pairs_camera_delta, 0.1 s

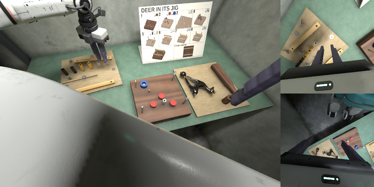R 275 37 227, 0 51 86, -91 -36 22, 128. L -209 -190 610, 0 52 86, 93 32 -20, 30. Base. Head 25 59. Camera 533, 0 -51 -86

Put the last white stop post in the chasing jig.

R: position x=+0 y=+0 z=+0 | L: position x=-39 y=-18 z=+27 rotation rx=+0.3 ry=-0.3 rz=+0.2 | base forward=+0 left=+0 turn_left=+0.0
